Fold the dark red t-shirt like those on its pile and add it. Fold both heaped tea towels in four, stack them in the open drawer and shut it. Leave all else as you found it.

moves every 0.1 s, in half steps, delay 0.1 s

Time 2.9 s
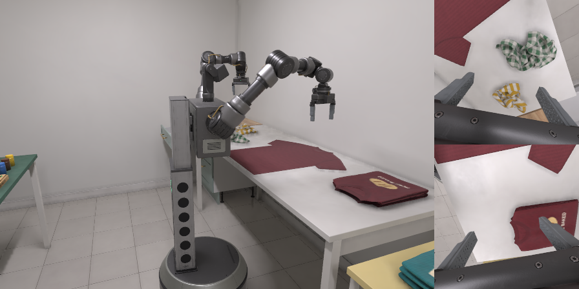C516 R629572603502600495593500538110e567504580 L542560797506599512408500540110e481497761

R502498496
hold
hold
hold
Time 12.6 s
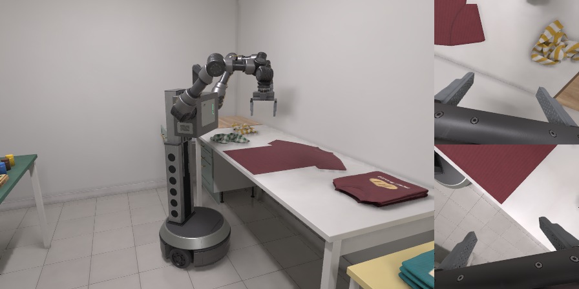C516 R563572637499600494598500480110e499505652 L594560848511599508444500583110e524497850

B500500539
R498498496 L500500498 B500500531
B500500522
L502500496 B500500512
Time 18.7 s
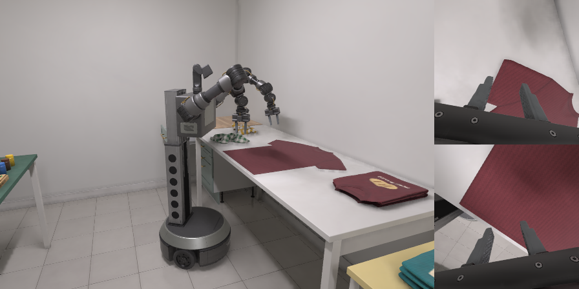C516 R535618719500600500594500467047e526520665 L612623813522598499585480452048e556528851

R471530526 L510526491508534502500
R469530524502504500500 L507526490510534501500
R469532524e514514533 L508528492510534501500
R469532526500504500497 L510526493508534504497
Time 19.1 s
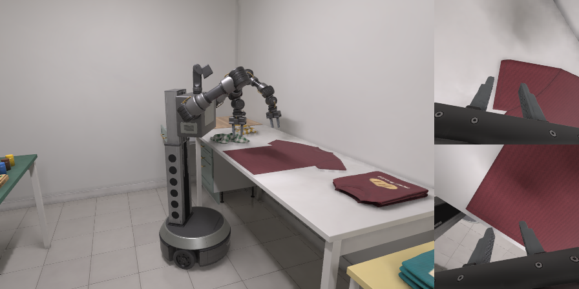C516 R529624725500600500594500465044e530524671 L614628811521598500572485432044e560529847

R469532526500504500500 L510526495508534504500
R469530524500504500500 L508524496508534504500e517518487
R469532522500504502500 L508524496508532504500
R467532520500504500497 L508524496508532504497
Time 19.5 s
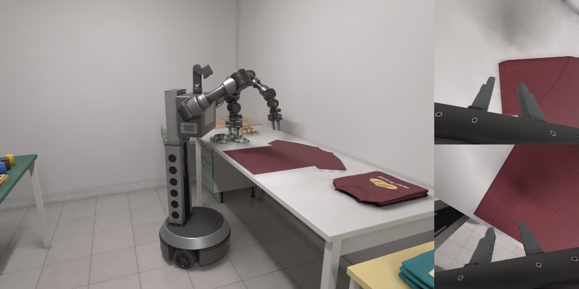C516 R523630730500600500593500463041e533527680 L616634810518598501554491416041e563533843

R467532522500504500500 L508524496508532504500e515520485
R467532522500504500500 L508524496508532504500e516526491
R469532520500504500500 L508524498506530506500e515524489
R469532520500504500500 L508524498506530506500e513516483
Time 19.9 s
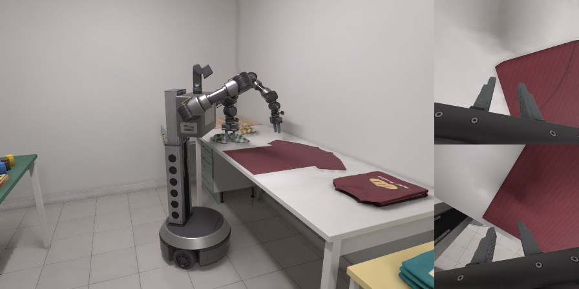C516 R517636733500600500592500460038e535531686 L617638810516599503537497407038e565536841

R469532520500504500500 L508524498506530506500e513514479
R471528518500504500497 L506520498506528504497e511516485
R481518513 L502512500504518502497e508512494
L500504500
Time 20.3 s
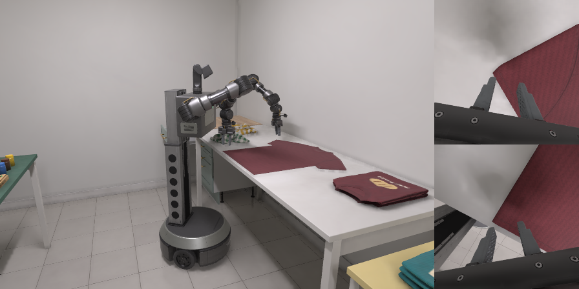C516 R512642737500600500591500458036e536536695 L619643809513599504517502401035e568539838

L500500500
R500500498 L500500498500500500500
hold
hold
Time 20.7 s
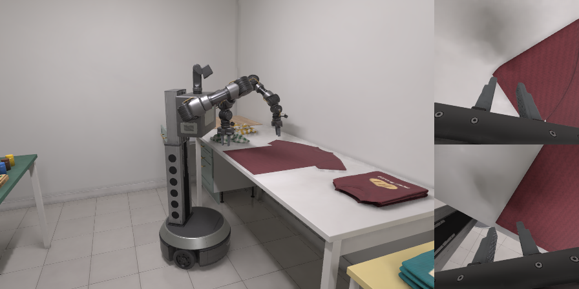C516 R511643738500600500590500457035e537537697 L619643809513599505514503401035e568540838

hold
L485484521
L470466540500500502500
L455452556
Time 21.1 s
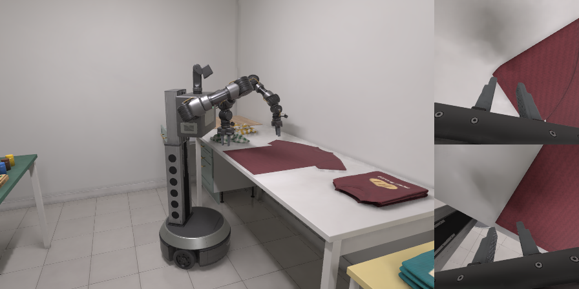C516 R511643738500600500590500457035e537537697 L617642811513599505514503401035e566537842

L449446563
L446444569500500502500
L446440571
L446442569498500504500
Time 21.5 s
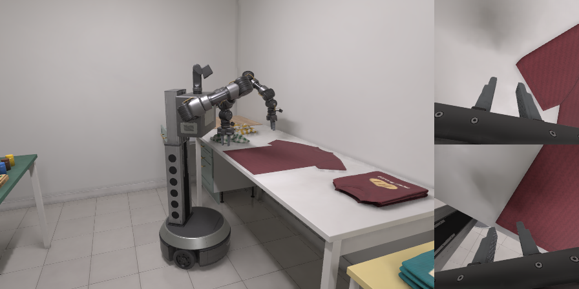C516 R511643738500600500590500457035e537537697 L608631824512599504514503401035e555530856

L447444565
L451450559
L461458550500500502500e450492547
L476476531
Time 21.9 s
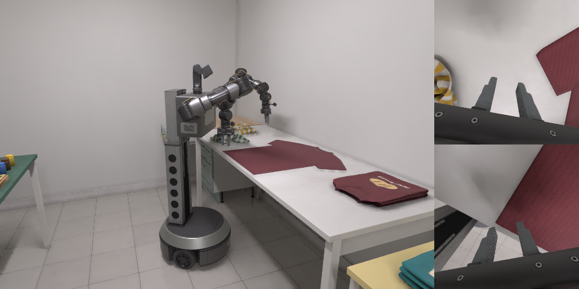C516 R511643738500600500590500457035e537537697 L598620837511599503513502401035e542526868

hold
hold
hold
L500498498
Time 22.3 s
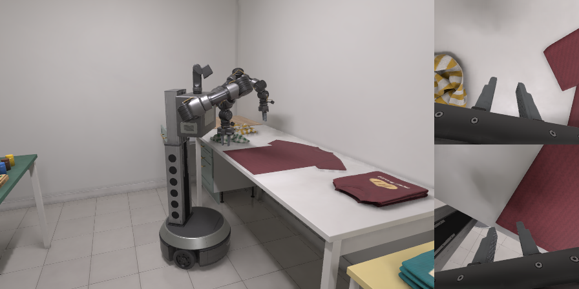C516 R511643738500600500590500457035e537537697 L596619840510599503513502401035e541526870

hold
hold
L500498500
hold
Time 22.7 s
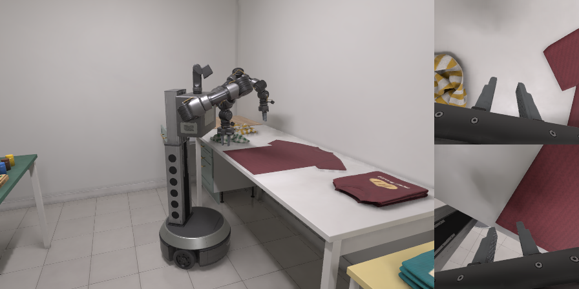C516 R511643738500600500590500457035e537537697 L596618840510599503514502401035e541526870

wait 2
L500498500
L500498502
L498496508500498500500
L499496514498496500500
L499494520496496498500e483498515
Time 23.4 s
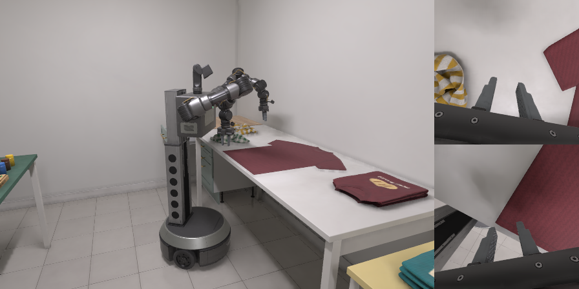C516 R511643738500600500590500457035e537537697 L596618841510599503514502401035e540526870

L497494526494494496500e477498517
L496492530494492496500e471498524
L494492534494492496500e467502528
L494492538492492494500e464504530
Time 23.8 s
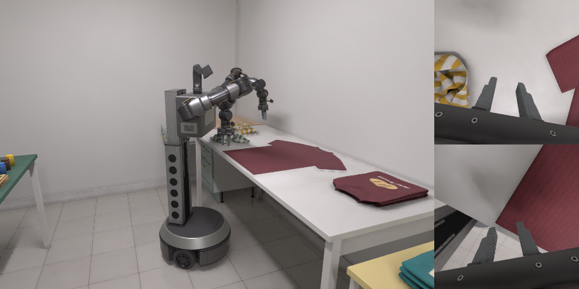C516 R511643738500600500590500457035e537537697 L595616846512599500519498402035e535526875

L492494540490490495500e458508534
L490496545488490495500e456510536
L490498545486490495500e454516538
L488502545484490493500e452520539
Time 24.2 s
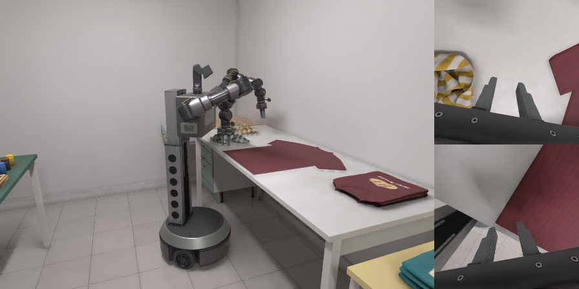C516 R511643738500600500590500457035e537537697 L594615853515599494524491403035e529527880

L486508541482490493500e450526541
L486514537480490493500e452532541
L488518531480492493500e454540540
L489524525478494493500e456548538
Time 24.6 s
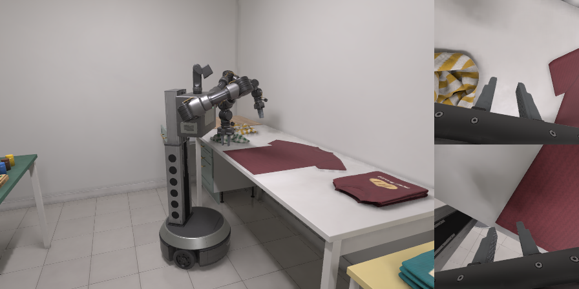C516 R511643738500600500590500457035e537537697 L591617862521596481530475408035e517534890

L491528517476496491500e456554538
L492534508474496491500
L496536498474498491500
L501540486474502491500e479568527
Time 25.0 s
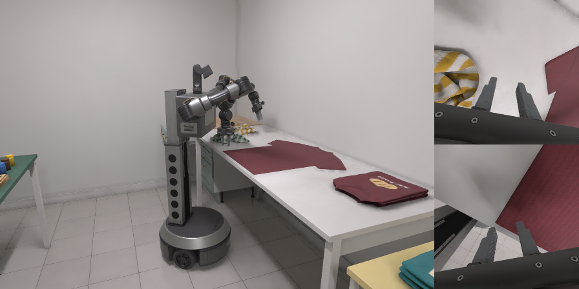C516 R511643738500600500590500457035e537537697 L590623865527590466531458415035e509546898

L507542474474504491500e487572523
L510542461471506489500e497578516
L515540451471510489500e505574512
L521536441473512487500e514572505
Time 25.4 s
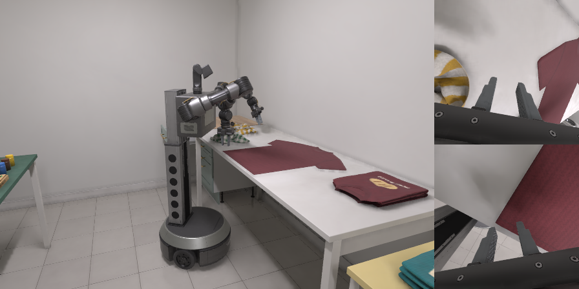C516 R511643738500600500590500457035e537537697 L591631861530582451527443422035e508557901

L524532431475514487500e524568499
L528526422477516487500e534566494
L530518416479520487500
L533510410479522485500
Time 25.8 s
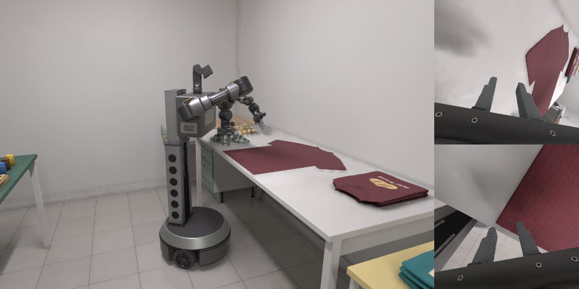C516 R511643738500600500590500457035e537537697 L596638846531567433512427433035e514574901

L533506408483522485500e551540481
L533500406485522485500e557530477
L541494400489522487500e568520468
L554496389497518490500e588518455
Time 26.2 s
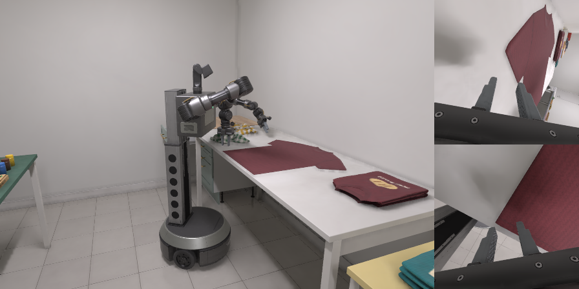C516 R511643738500600500590500457035e537537697 L602639829526557422497420440035e522579897

L572498376506512496500e609512438
L577502374514506503500e614504422
L572502380520502505500e610492414
L558502389526500507500e603480410
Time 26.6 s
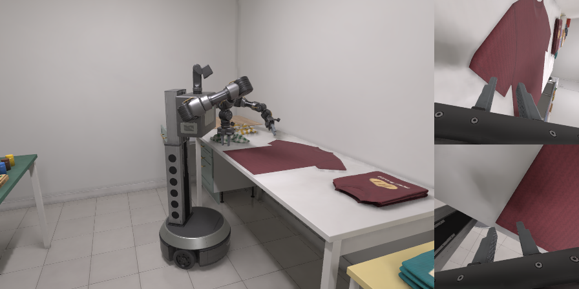C516 R511643738500600500590500457035e537537697 L616639803520559422489422438035e547581881

L539504408534500506500e591464411
L525504433542502506500e579448412
L516496459546504504500e564434415
L511492483550502501500e552430419
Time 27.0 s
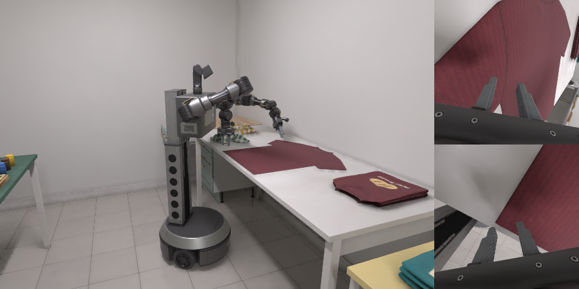C516 R511643738500600500590500457035e537537697 L624639786516577438490439421035e563572863

L506486506548498501500e536432432
L501480524546496502500e525428441
L494482542542492506500e515430449
L489482555540488508500e508438460
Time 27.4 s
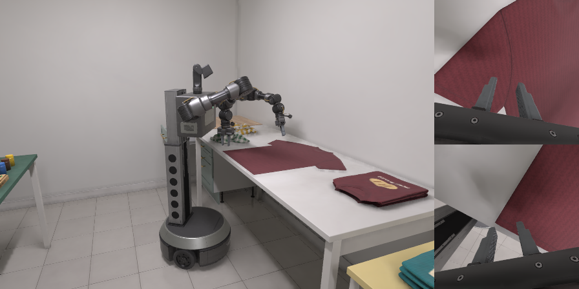C516 R511643738500600500590500457035e537537697 L625637787516591462491463407035e568562853

L485482563536484508500e502448470
L483482563530482508500e499452476
L481482559526482509500e495456482
L483482551522484507500e495466486
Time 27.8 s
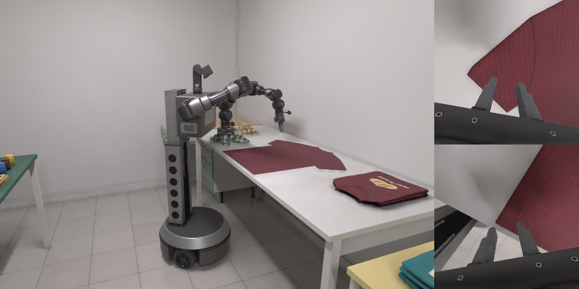C516 R511643738500600500590500457035e537537697 L622633800513599490504489401035e568548846

L486484543518486505500e495474490
L490486533512490503500e498480492
L493490522508494504500
L497494512
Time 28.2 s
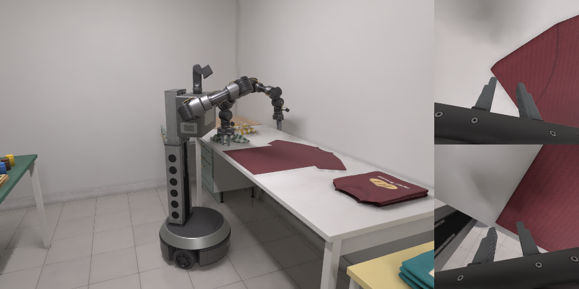C516 R511643738500600500590500457035e537537697 L620630807511599501512500401035e568545845

L498498504502498500500
hold
hold
hold
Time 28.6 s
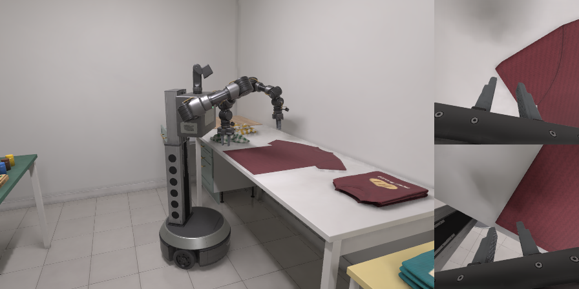C516 R511643738500600500590500457035e537537697 L619629809510599503514502401035e567544845

hold
hold
L502502498
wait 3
L498506500500500502500
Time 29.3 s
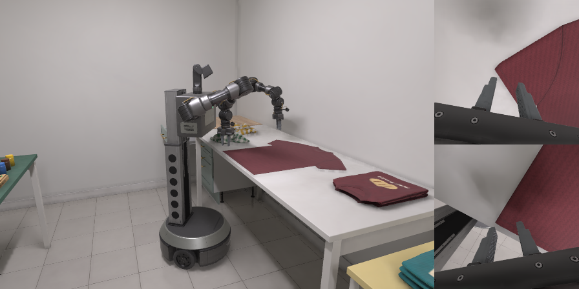C516 R511643738500600500590500457035e537537697 L620630809510599503514502401035e568544845

L498514500
R502502498 L500526500500500502500
R504506498 L500532500500500502500
R504510498 L500540500498500502500
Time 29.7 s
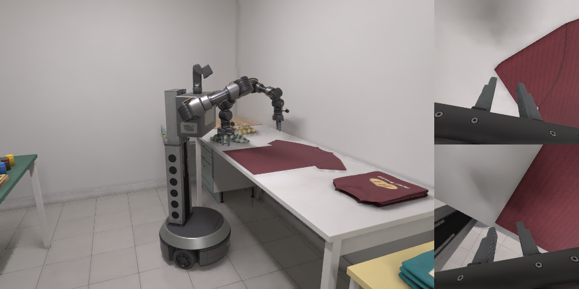C516 R511644738500600500590500457035e537537697 L620634809509600503514502401035e569547844

R502516498 L498546500498500504500
R502520498 L500548502
R502524498 L500550500500500502500
R502526498 L500550500
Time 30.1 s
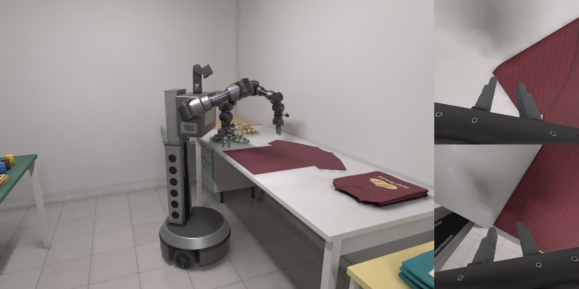C516 R512647738500600500590500457035e538541697 L619643809507600503514502401035e571552844

R500526498 L500548500
R500526500 L498544500
R500526500 L498538500
R500522500 L500528500
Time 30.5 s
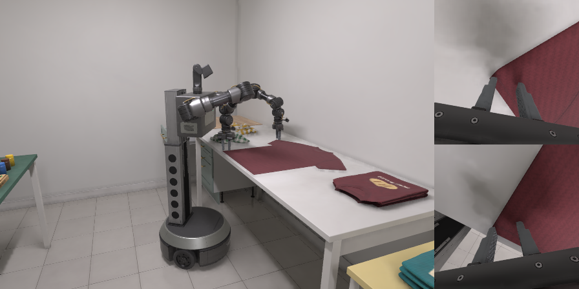C516 R512653737500600500590500457035e540546698 L619653809506600503514502401035e572558843

R500516500 L500518500
R500510500 L500510498
L500510500500500502500
hold
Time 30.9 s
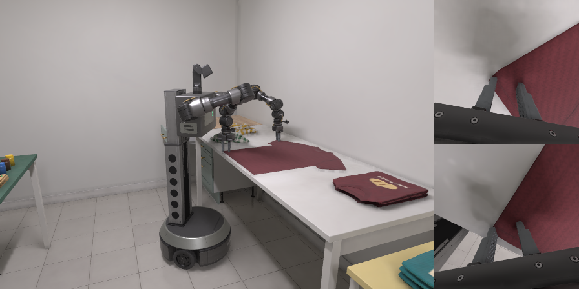C516 R512654738500600500590499457035e540547699 L619654809507600502514502401035e572559843

hold
hold
R504508498502500500495 L500506498500500500495
R506506498502500500490 L502506494500500500490
R508504496 L502506492
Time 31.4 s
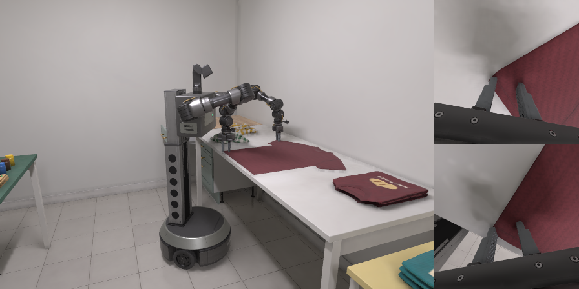C516 R512654737500600500591500457032e540547697 L619654809506600502514501401025e572559843

R508504496500500500492 L502504492502500500493
R510506495 L502506492
R510506495500500500494 L502506492500500500494
R510504495 L502506492
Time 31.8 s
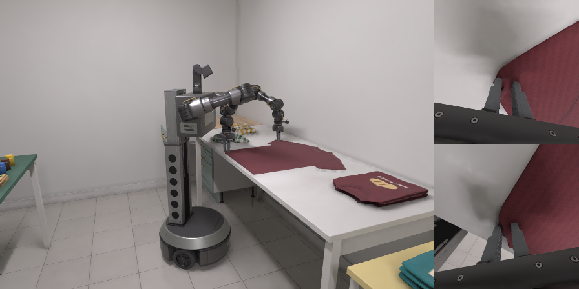C516 R513654737500600500591500458018e541547697 L620654808506600503514502401018e573559842

R510504495500500500496 L502506492500502502496
R510506495 L502506492e503496488
R508506496500500500495 L502506492500500500495
R508504496 L502504494
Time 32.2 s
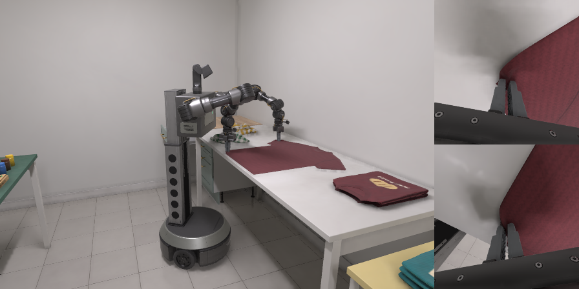C516 R514654736500600500591500458006e541547695 L620654806506600502513502401006e573559840

L502506496500500500500
hold
hold
hold
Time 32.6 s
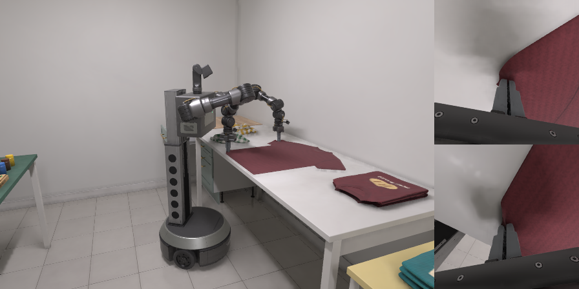C516 R515654736500600500591500458002e541547694 L620654805506600502514501401002e573559839

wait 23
R504498498500506500500 L502488496500498498500
R504490496500510500500 L504472492502498498500
R504482494500514500500 L505458488502496496500
R502478494500516500500 L503450484502496496500
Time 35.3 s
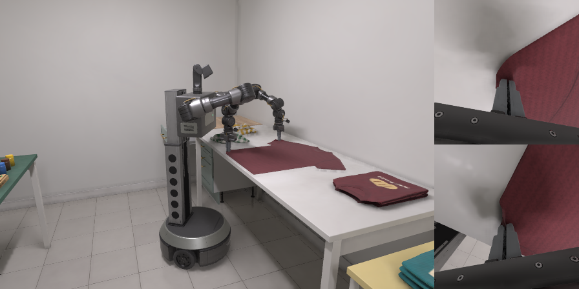C516 R516652735500600500588500452002e540546693 L621650804508600503515502401002e573556839

R502478492500518500500 L505446482502496494500
R502476492500518500500e490474493 L507448480502496494500
R504476492500520500500 L509448478502496494500
R503476490500520500500 L509448474502494494500
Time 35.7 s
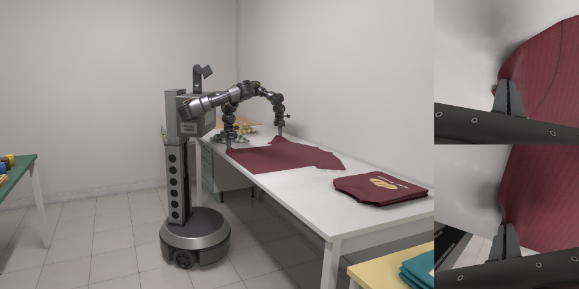C516 R516648734500600500582500443002e539542691 L622641801511599504518502402002e572552838

R503478488500520500500 L510444467504494494500
R503478486500522500500 L514444461504494494500
R505478484500522500500 L516446457502494492500
R507478482500524500500 L518450453502494492500
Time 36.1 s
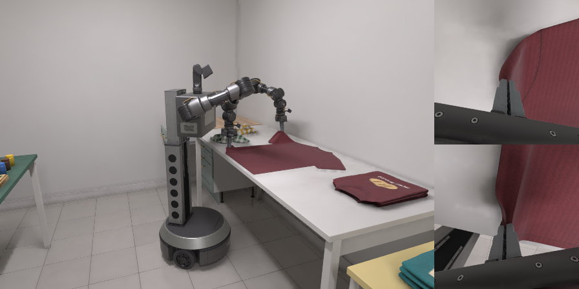C516 R517644732500600500573500432002e538538688 L624630794515599506522503402002e572546833

R507480482500524500500 L517454451502494492500
R507482480500522500500 L517458449502494492500e499472446
R507484478500522500500 L519462447502494492500
R507486478500522500500 L521464445502494492500
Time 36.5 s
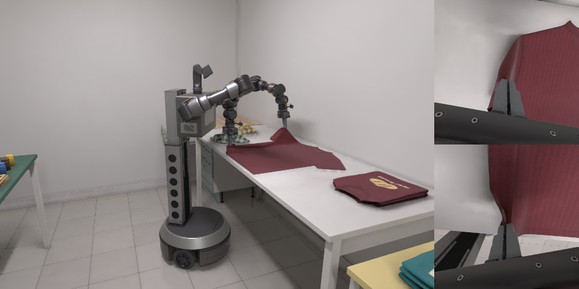C516 R518639727500600500560500420002e536533681 L628620783521597508526502404002e572539820

R507488478498522500500 L519470443502494494500
R509490478498520500500 L519476445502496494500
R507492480500520500500 L519482447502496492500
R507494480500520500500 L519486449500496492500
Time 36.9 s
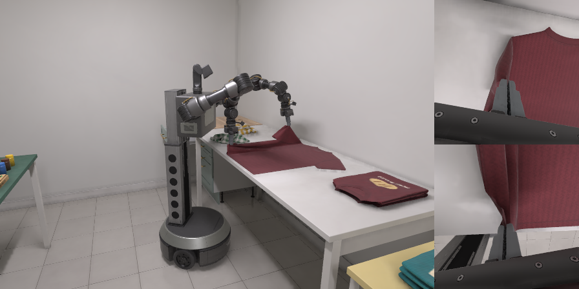C516 R520637723500600500548500412002e534531675 L632615772525596510530502405002e572538808

R507496480500518500500 L519488449500494494500
R507498482500516500500 L518490453500496494500
R507498484500516500500 L516494455502496494500
R505498486500514500500e495494484 L514496461502496494500
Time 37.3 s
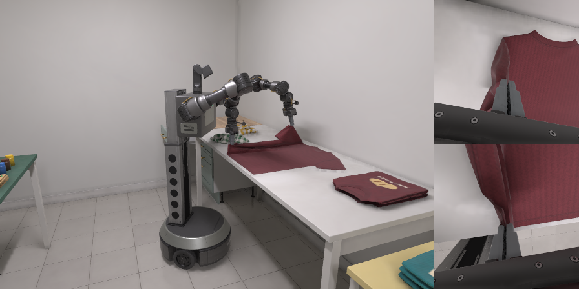C516 R521637719500600500537500407002e534531671 L635613762529595511533501405002e571539797

R503498490500508500500e495494490 L509498476
Re498496496
hold
L500500502
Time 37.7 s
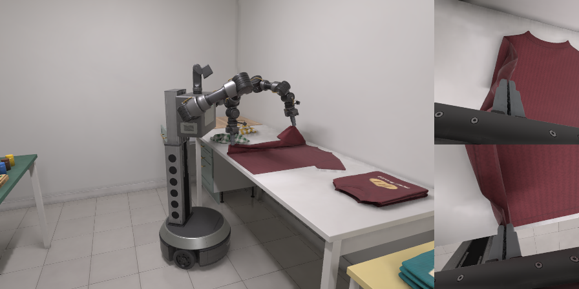C516 R522636718500600500534500406002e533530670 L636612759530595511534500406002e571540792

hold
hold
hold
hold
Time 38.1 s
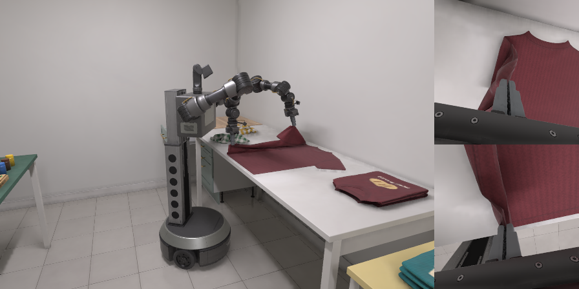C516 R522636718500600500534500406002e533530670 L636612759530595511534500406002e571540792

hold
hold
L500500500
hold
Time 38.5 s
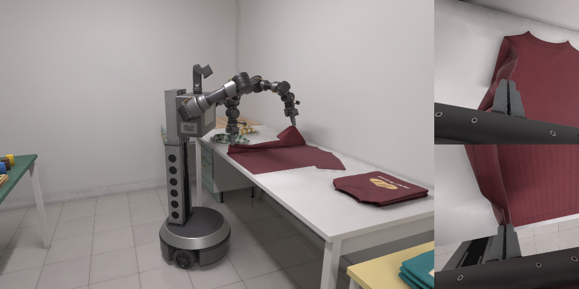C516 R522636718500600500534500406002e533530670 L636612759530595511534500406002e571540792

hold
hold
hold
hold
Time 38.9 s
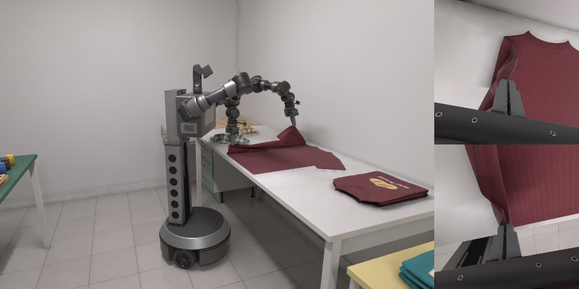C516 R522636718500600500534500406002e533530670 L636612759530595511534500406002e571540792

hold
L500500502
R500500502 L500500504 B500500498
L498500506 B500500496
R500500504 L498498506500498500500 B500500494
R500500504500498500500 L499498510 B500500492
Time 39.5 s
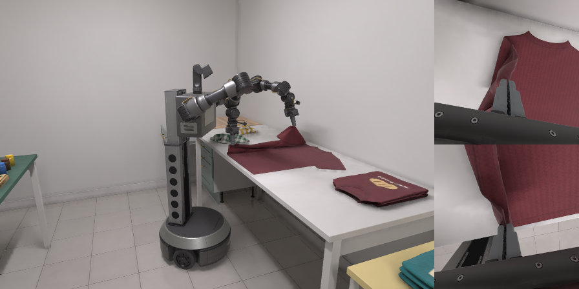C516 R522636718500600500534500406002e532530669 L636613759530595511533500406002e571540792

R502500506 L499500514500498500500 B500500490
R504500506500498500500 L499500520500496500500 B500500488
R505500510500496500500 L499500524 B500500486
R505500512 L498498530500496500500 B500500484
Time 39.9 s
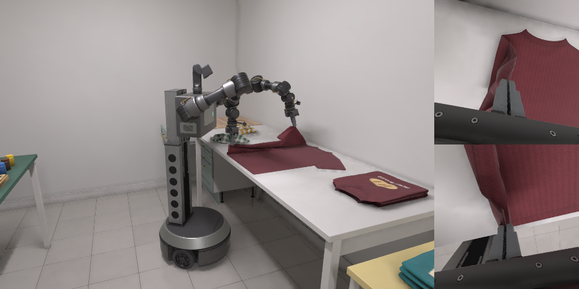C516 R521636717500600500532500405002e531530668 L637612757530595511532500405002e573539792

R505500514500494500500 L498498534500494500500 B500500482
R507498516500494500500 L498498540500492500500 B500500481
R507498518500494500500 L498500544500492500500 B500500480
R509500518500492500500 L497500550500492500500 B500500479
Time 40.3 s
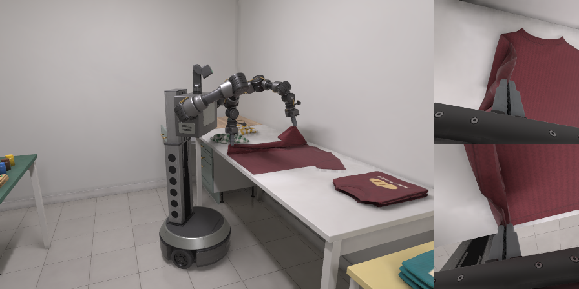C516 R521636716500600500531500405002e527531667 L637612754531595510531500405002e575538792

R509500520500492500500 L497500554500492500500 B500500477
R509500522500492500500 L497500556500492500500 B500500476
R511500523500492500500 L497500558500492500500 B500500476
R511500523500490500500 L497498562500490500500 B500500476
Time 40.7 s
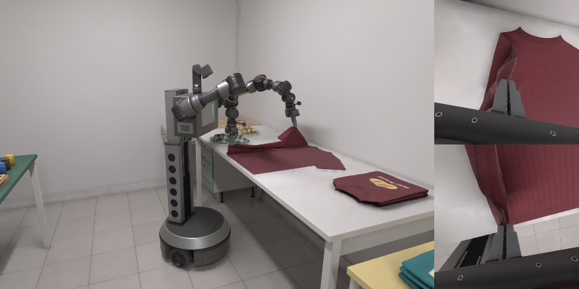C516 R520636715500600500530500405002e522531665 L637612752531595510530500405002e580537794

R511500523500490500500 L497498566500490502500e499490552 B500500475
R511500525500490500500 L497500566500490502500 B500500475
R511500525500490500500 L497500566500490500500 B500500474
R511498525500490500500 L497500566502488500500 B500500474
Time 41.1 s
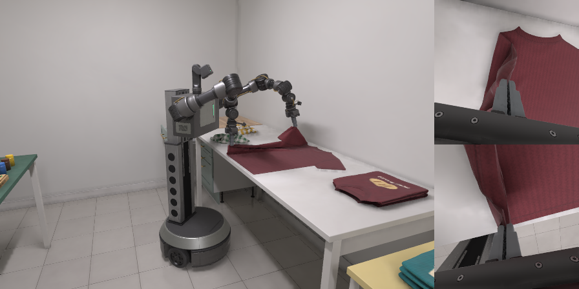C516 R520637715500600500530500405002e517532664 L637612752530595509530500404002e584536795

R511498525500490500500 L498498568502488500500 B500500475
R513500525500490500500e505496526 L498500568500490500500 B500500476
R513500525500490500500 L498500568500490500500 B500500477
R511500525500490498500 L497500566500490500500 B500500477
